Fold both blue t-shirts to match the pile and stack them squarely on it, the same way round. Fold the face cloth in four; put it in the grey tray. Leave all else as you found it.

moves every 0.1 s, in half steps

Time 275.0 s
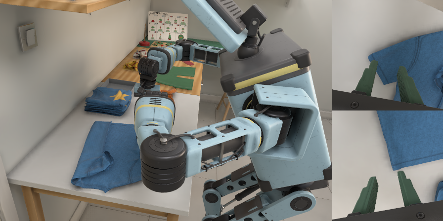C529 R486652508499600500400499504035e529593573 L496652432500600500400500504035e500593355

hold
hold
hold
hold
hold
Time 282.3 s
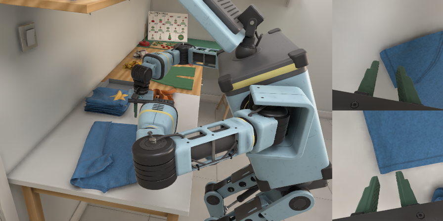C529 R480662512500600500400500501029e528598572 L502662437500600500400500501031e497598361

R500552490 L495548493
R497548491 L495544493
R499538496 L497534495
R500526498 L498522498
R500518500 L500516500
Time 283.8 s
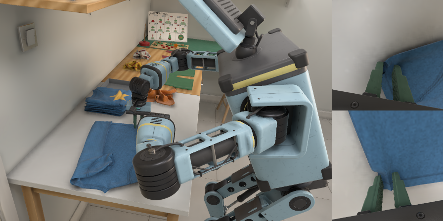C529 R478675511500600500400500501014e527604569 L500674436500600501400500501013e498604360

R496506501
R496506499500500500496 L494504499498500500496
R494504499 L492504499
R494504501498500498497 L494504499500500500497
R494504501 L494504499
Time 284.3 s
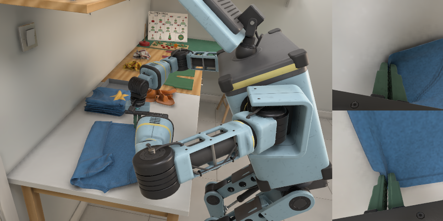C529 R477675511500600500400500501004e527604568 L498674436500600500400500501003e498604360

R496506501500500500503 L494504499500500500504
hold
hold
R498504500500500498495 L498504500500500500495
hold
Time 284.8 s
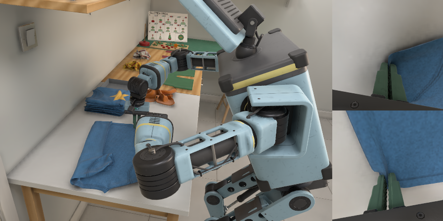C529 R477675510500600500400500500005e526604568 L498674436500600501400500501003e498604360

R500506502500500500500
hold
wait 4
R500504502
R500498502 L496492499
R498492502 L496480499
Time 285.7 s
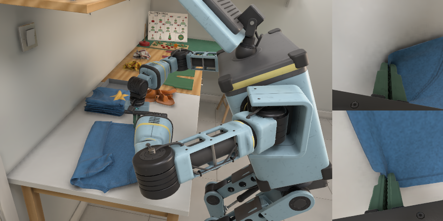C529 R476675511500600500400500500003e527604568 L497673436500600500400500501003e498604360

R498484500 L496472499e498480500
R498482500 L498472500e498480500
L498484500e498486502
Le500498502
L500500500
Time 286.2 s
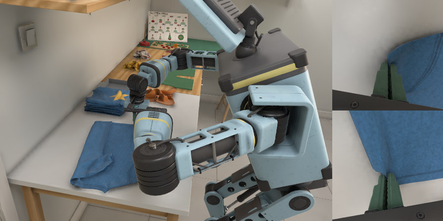C529 R476672511500600500400500500003e526603568 L497668436500600500400500501003e498600360

hold
R500500500
L500500500
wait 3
R498496500501500496500 L498482500499500496500
R498492500499500494500 L494466501499500494500
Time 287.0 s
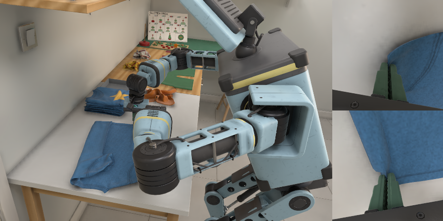C529 R476671511502600500400502501003e526603567 L497666436502600500400502501003e498600360

R498490500499500492500 L488458500499500494500
R496492501501500492500 L482460499501500494500
R494490499501500492500 L476462500501500492500
R494492499499500492500 L472466500499500492500
R492492501500500490500 L465468501499500494500
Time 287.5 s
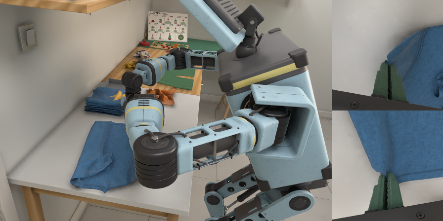C529 R474669511509600500400509501003e524602565 L491656436508600500400508501003e497595360

R490492500500500490500 L460470500499500494500
R490492498499500492500 L456474499501500494500
R488496500501500492500 L451478501501500494500e495486509
R488496500501500492500 L447482500499500494500e491486517
R488496500499500492500 L445486500499500494500e491490519
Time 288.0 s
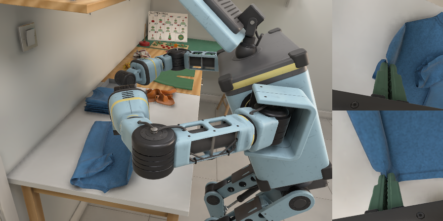C529 R472668511517599500401517501003e521601560 L479650436513599500401513501003e495591363

R486496500499500492500 L445490502499500494500
R484498500501500492500 L443494501501500494500
R486500500501500492500 L443500501501500494500
R486500500499500492500 L441504499499498494500
R486502500499500492500 L443508499499500494500
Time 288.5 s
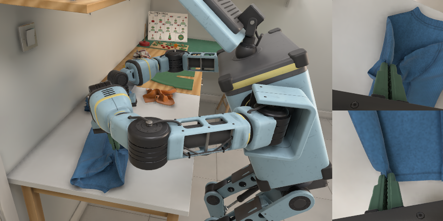C529 R467667511525597500403525501003e518602553 L462649436520598500402520500003e493591370

R488502500501500492500 L445512500501500494500
R488504500501500492500 L447518502501500494500
R488504500499500492500 L451522501499500494500
R488506500499500492500 L455526501499500494500
R490506500499500492500 L458528500501500494500
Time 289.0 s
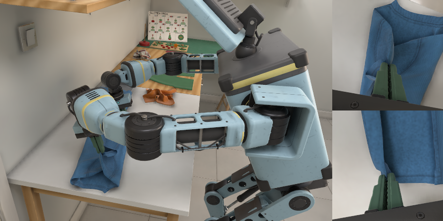C529 R464668511532595500405532501003e515603545 L449654436527596500404527501003e490595382

R492508499501500492500 L464532500501500494500
R492508499501500492500 L467534501499500496500
R492508499501498492500 L474538500499500496500
R494508501499500492500 L478538501499500494500
R496508499499500492500 L486540500501500494500
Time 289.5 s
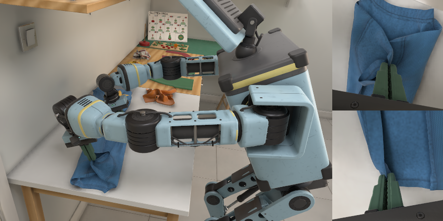C529 R463670511540592500408540501003e513604535 L441664436532595500405532501003e489600396

R498508500499500492500 L492538501501500494500
L496524499
hold
hold
hold
hold
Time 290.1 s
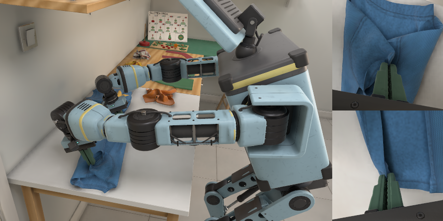C529 R462671511542591500409542501003e512605530 L441668436534594500406534501003e490603402

hold
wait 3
R496502501501500506510 L496502499499500506510
R494502501500500514512 L492504501500500514513e495490469
R494500501499500518500 L490504500500500516500
R492500501501500520500 L492502501500500516500
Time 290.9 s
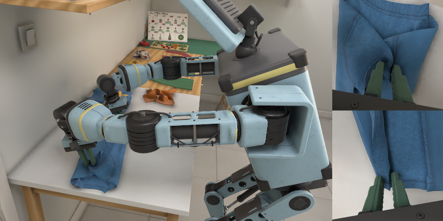C529 R461671511534594500406534500015e514604537 L439669436527596500404527501016e489602397

R488502500501500522500 L488504502501500518500
R486504500500500526500e511488548 L484506502501500522500
R486506500500500528500 L483506503500500524500
R486504500500500526500 L483504505501500522500
R484504502501500522500 L483502505501500520500
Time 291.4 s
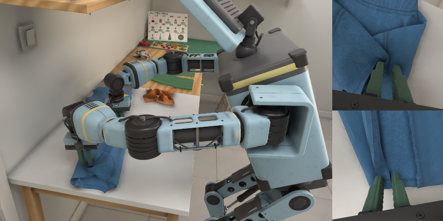C529 R458672511511599500401511500015e517602549 L435670437507600500400507501016e489601389

R482502501499500520500 L483502505500500516500
R484502500499500518500 L483502503500500514500
R484502500499500518500 L485500506500500514500
R484500502499500518500 L483500503500500516500
R484500502500500516500 L483500505502500516500
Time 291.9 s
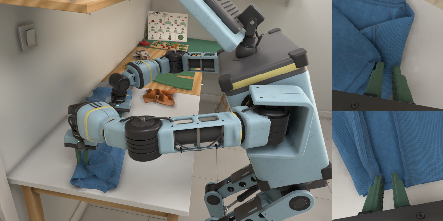C529 R453673511493600500400493500015e519602555 L431670439492600500400492501016e490600386

R484500500502500516500 L483500503502500516500
R484496498500500516505 L485496504500500514505
R490470498500500512500 L490474502498500510500
R496442501499500506508e502466514 L496450501499500506507e498468490
R498428502499500504500e500458514 L498436500e500460488
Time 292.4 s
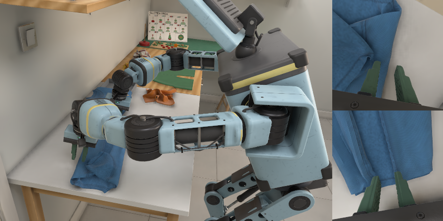C529 R450666511482598500402482500025e520599558 L428665439481598500402481501026e490596384

R500428500499500504505e498462510 L500436500500500502504
R500430500 L498438500500500502500
R498434502500500502500 L498440500500500502500
R500458500 L500462500500500502500
hold
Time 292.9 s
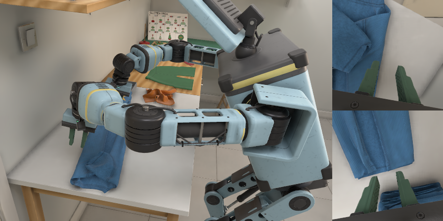C529 R449649511479598500402479500030e520591560 L428649439479598500402479501030e490589382

R500500500
hold
R502500498500502500500 L500500502500502500500
R519502497498514502500 L506500513498514500500
R535506495494528501500 L512502524496528499500
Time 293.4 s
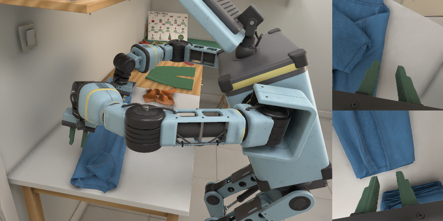C529 R450649511479598500402479502030e521591561 L428650440479598500402479503030e489589382

R543506495492534501500 L517502531494534499500
R544506493491536503503 L517502531492536499503
R544506493491536503500e516500525 L516502531492536499500
R546506493490536500500 L516502531494536499500
R543506495490534500500 L516502531494534499500
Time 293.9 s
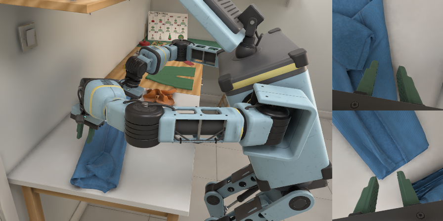C529 R461651509477597499409478534033e525592568 L432650448480598500408481535033e489589387

R543508495492534501500 L516502531494534499500e497496520
R544506493492534501500 L516502531494536499500e497490522
R546504493490536500500 L516500529494536501500e497496518
R544504493490536500500 L516502531492536501500e499498522
R543506495492534501503 L516504531492534499503
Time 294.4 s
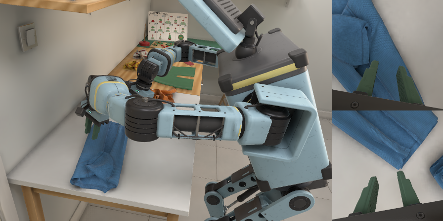C529 R475652507475597498427483566033e529594573 L437651457481598501427485566033e488588392

R543506495491534503500 L516500531494534499500
R541506494491536503500 L517502533494534499500
R529506494492534501500 L521506550494534499500
R519508497492532501500 L526510569494534499500
R510508500492532501500 L528512579494534499500
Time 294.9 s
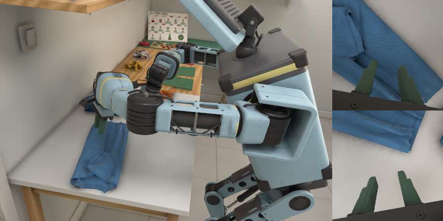C529 R484654505473596499452488587036e532598576 L442652469482598501451490587036e488589401

R510506500492532501500e502504502 L528512581494532499500
R510506498492532501500 L528512579494532499500e511502573
R510506498491532503500 L529512577494532501500
R510506500491534503500 L528510579494532501500
R510508500492532501500 L530512580494532499500
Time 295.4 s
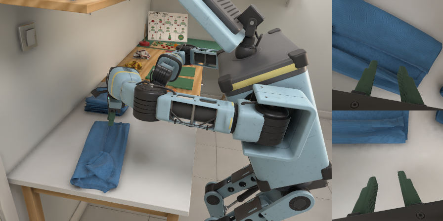C529 R486656505471596500481494598036e532600576 L450655490482598500480496598036e492591421

R510508500492532501500 L528512579494534499500
R510506498492530501500 L525510573494532499500
R506504499494518501500 L517506545498518500500
R502502500498506502500 L506502515500506500500
L498500500
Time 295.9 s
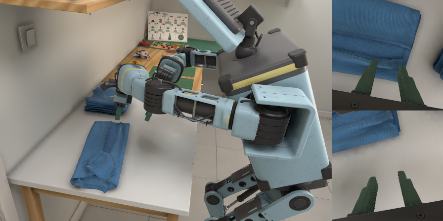C529 R488657505471596500501500600036e533603576 L455657505483599500501500600036e498594436

hold
hold
hold
hold
hold
hold
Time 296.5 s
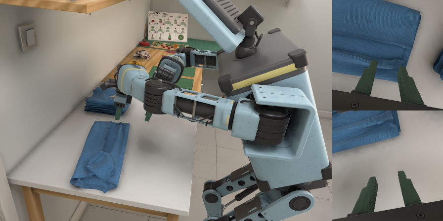C529 R488657504470596500501500600036e533603576 L455657505483599500501500600036e498594436

B505500500
B517498500
B532497500
B544496501
B548496501
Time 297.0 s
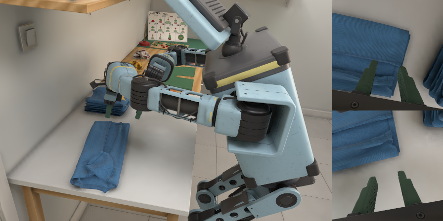C529 R474657508470596500500500600036e522603580 L441657508483599500501500600036e487594439

B543496501
B530497500
hold
hold
hold
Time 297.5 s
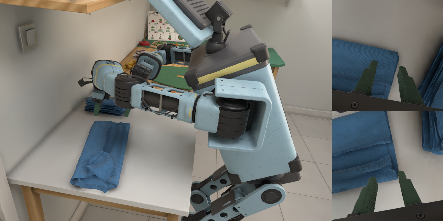C529 R464657511470596500500500600036e509603583 L431657511483599500501500600036e474594443

hold
hold
R498502502
hold
hold
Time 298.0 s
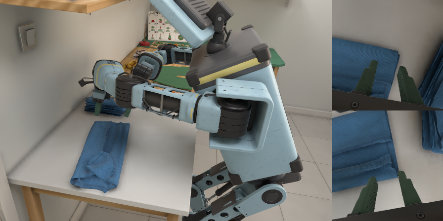C529 R465657511470596500500500600036e509603583 L431657511483599500501500600036e474594443

hold
hold
R500524498 L498524500
R499550494 L496546499
R499562494 L494558499
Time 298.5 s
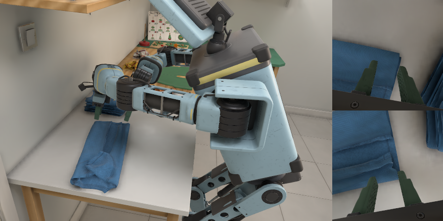C529 R464664510471596500500500600036e509606582 L430663511483599500500500600036e475597443

R499556494 L494552499
R499544496 L498542500
R500528498 L500528500
R500520500 L500520500
R500518500500502500500 L500518500
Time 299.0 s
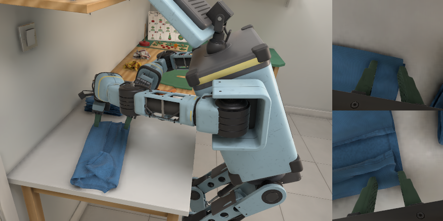C529 R464673510470596500500500600036e510612581 L430672511483599500501500600036e477603446

R500512500500502500497 L500512500500500500497
R500504500500500500496 L500504500500500500509
hold
R500504502500500498503 L500504500
Re498494500
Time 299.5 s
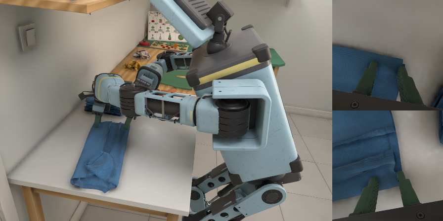C529 R464674510471596500501500600035e510612581 L430673511483599500501500600035e478604446

hold
R500504500
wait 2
R500504498500500500495 L500504498500500500495
R501504496500500500490 L499504494500500500490
R501506494 L499504494
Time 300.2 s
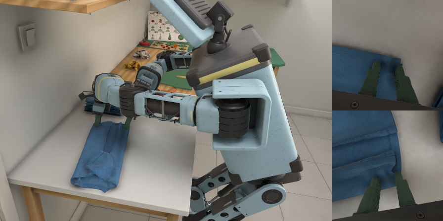C529 R464674509470596500501500600025e509611580 L430673510483599501501500600025e477603445

R501506494500500500495 L499506492498500500495
R501504494 L499506492
R501504494500500498494 L499504492500500500494
R499504494 L499504492
R499504494500500500495 L499504492500500500495
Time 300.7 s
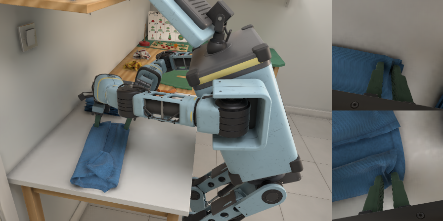C529 R464674508471596500501500600015e508612579 L430673509483598501501500600015e476603443

R499504494 L499504492
R501504494500500500497 L499504494498500500497
L499504494
R501504496
L501504496
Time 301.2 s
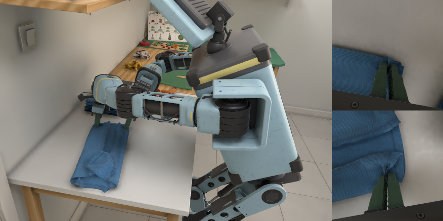C529 R464674506470595500501500600004e508612578 L430673508483598500501500600006e475603441

hold
hold
R500504500500500498495 L500504498500498500495
hold
hold
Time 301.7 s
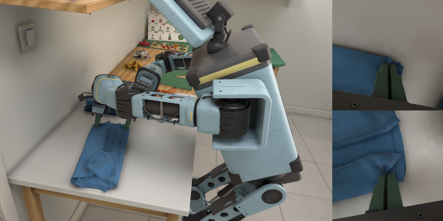C529 R464674506470596500501500600003e508612578 L430673508482598500500500600003e475603441

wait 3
R500502500 L500502498
R500490500502500500500 L500490498502500498500
R500476500504500501500 L498476498
R500466500504500499500 L498466498504500501500e487474482
R500462498504500499500 L500462498506500501500
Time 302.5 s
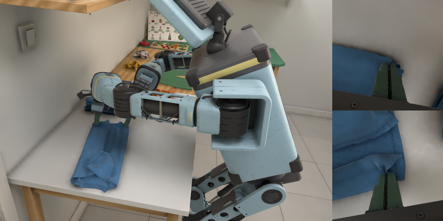C529 R464670506471596502501498600003e506610577 L430669507483598502500498600003e473600438

R500464498504500501500 L500462498
R500466498506500501500e489474494 L500466498504500499500
R502480500 L500480500
hold
hold
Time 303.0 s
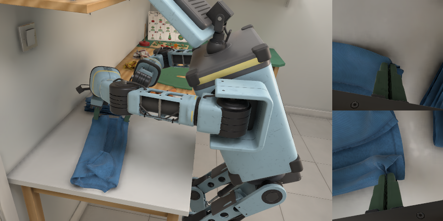C529 R464663506471595506501494600003e504606576 L430662507483598505500495600003e471596435

hold
hold
hold
L502500500
hold
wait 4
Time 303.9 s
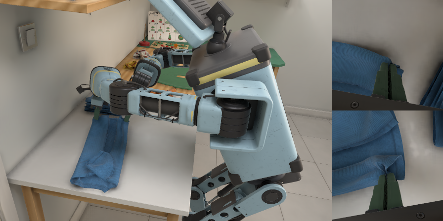C529 R464663506471595505501495600003e504606576 L430662507483598505500495600003e471596435

R500478500504500501500 L500478498504500501500
R500456498508500499500 L500458498510500500500
R500446498510500500500 L500446498512500500500
R500448498512500500500 L500448498510500500500
R500446500512500500500 L500448500510500500500
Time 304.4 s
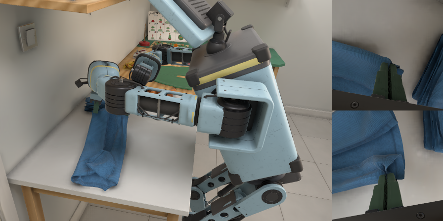C529 R464653505471595512501488599002e501600574 L430652506482598512500488599003e468592429

R500448500510500500500 L500450500510500500500
R500450498510500500500e486460484 L498448498510500500500e492472474
R500448498512500500500e485444481 L500448498510500500500
R500448498512500500500e487436480 L500448498510500500500
R500448498510500500500e492432485 L500448498510500500500
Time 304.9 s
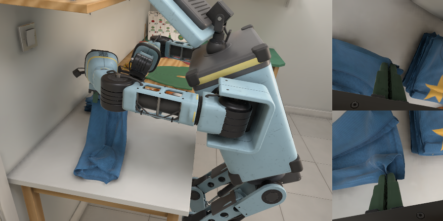C529 R464639505471593521501478598002e497588569 L430638506483596521500478598003e467585423

R500450498508500499500e496432485 L498448498510500500500
R500448498508500499500e498430484 L500448498510500500500
R500446498510500500500e501430478 L500448498510500500500
R501448496510500500500e505430481 L500450498508500499500
R500448498508500499500e509434481 L498450498508500499500
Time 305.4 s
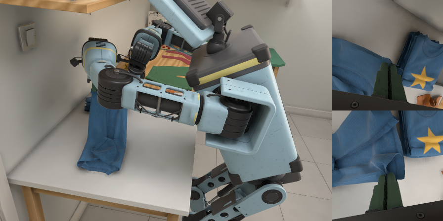C529 R464625504471591529500470595002e497569564 L430624506483594530500470595003e466580418

R500452498508500499500e511438481 L500450498508500501500
R500470498e507460483 L502470498506500501500
hold
hold
hold
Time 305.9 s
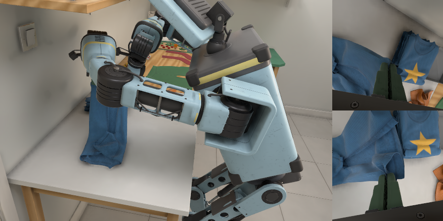C529 R464618504471590533500466594002e499561561 L430617505483593534500466594003e466577415

hold
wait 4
R500502498 L498502498
R500512486502500500500 L498512486502500500500
R498524471504500501500 L498522471506500501500
R496528461504500501500 L498528463508500499500
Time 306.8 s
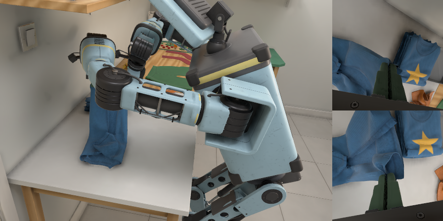C529 R464621501471590534500465594002e497562558 L430620503482592535500464593003e465579411

R496528461504500501500 L498530463506500499500
R498530463 L499530465506502499500
R500530464502500500500 L499530465506502499500
R498526459 L496526459506500501500
R497524455 L497524455504500501500
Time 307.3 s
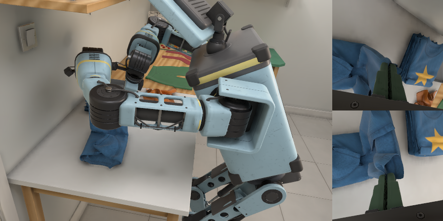C529 R464628491471589536501463593002e492566546 L429627492483590541501459591003e465586398

R497524453 L497522453504500499500
R499522453 L499524453504500499500
R499522453e491510452 L499524453504500501500e510512445
R499524455e493508452 L499524455506500501500
R498530457 L498528457
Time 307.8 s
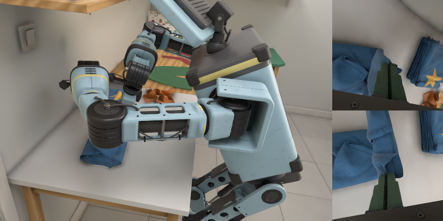C529 R463635478471589536501463593002e489569534 L429634480483588544501455589003e467590384

R498536459498500500500 L500536460504500499500
R498538459496500499500 L500538460506500499500
R500538460496500501500 L500538460
R500538460496500501500 L498538459504500501500
R500538462 L500540462504500501500
